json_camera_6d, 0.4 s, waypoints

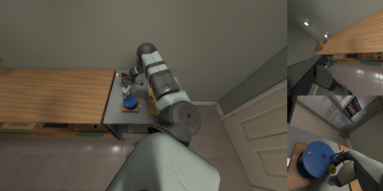R -128 1 783, 0 57 82, -72 57 -40, 35, tips 13 14 104, 20 62 105, 5 63 105, -9 34 55. L -533 201 238, 0 57 82, 81 48 -33, 81, tips 13 10 103, 18 -89 104, 3 -89 105, -11 -90 102. Base. Head -54 55. Camera 734, 0 -57 -82
{"right": {"position": [-0.128, 0.001, 0.783], "rotation": [0.698, 0.586, -0.412, -0.716, 0.573, -0.399], "gripper": 0.035, "thumb": [0.013, 0.014, 0.104], "index": [0.020, 0.062, 0.105], "middle": [0.005, 0.063, 0.105], "ring": [-0.009, 0.034, 0.055]}, "left": {"position": [-0.533, 0.201, 0.238], "rotation": [0.586, -0.664, 0.464, 0.810, 0.481, -0.335], "gripper": 0.081, "thumb": [0.013, 0.010, 0.103], "index": [0.018, -0.089, 0.104], "middle": [0.003, -0.089, 0.105], "ring": [-0.011, -0.090, 0.102]}, "base": [0.000, 0.000, 0.000], "head": [-0.945, 0.961]}

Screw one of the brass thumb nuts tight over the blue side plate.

{"right": {"position": [-0.128, 0.001, 0.783], "rotation": [0.702, 0.584, -0.407, -0.712, 0.577, -0.400], "gripper": 0.016, "thumb": [0.012, 0.017, 0.104], "index": [0.020, 0.059, 0.105], "middle": [0.005, 0.060, 0.105], "ring": [-0.008, 0.034, 0.056]}, "left": {"position": [-0.532, 0.201, 0.238], "rotation": [0.586, -0.664, 0.464, 0.810, 0.482, -0.334], "gripper": 0.081, "thumb": [0.013, 0.010, 0.103], "index": [0.018, -0.089, 0.104], "middle": [0.003, -0.089, 0.105], "ring": [-0.011, -0.090, 0.102]}, "base": [0.000, 0.000, 0.000], "head": [-0.944, 0.961]}
